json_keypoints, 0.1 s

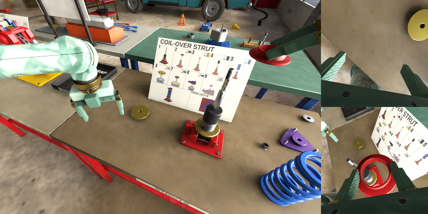R 561 -220 361, 37 63 -68, 86 -51 0, 60. L 501 239 138, 0 0 -100, 35 -94 0, 110. Base. Head 6 46. Camera 223 9 489, 69 8 -72, 11 -99 0
{"right": {"points": [516.0, -295.4, 443.3, 526.2, -199.8, 361.1, 595.2, -240.5, 361.4]}, "left": {"points": [500.9, 239.1, 257.8, 524.0, 177.8, 138.1, 478.6, 299.6, 137.6]}, "base": [0.0, 0.0, 0.000], "head": [0.113, 0.806]}

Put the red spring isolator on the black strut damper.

{"right": {"points": [512.6, -285.8, 442.7, 527.1, -192.8, 360.5, 587.6, -228.4, 360.7]}, "left": {"points": [501.1, 239.1, 257.9, 524.2, 177.9, 138.2, 478.8, 299.7, 137.7]}}
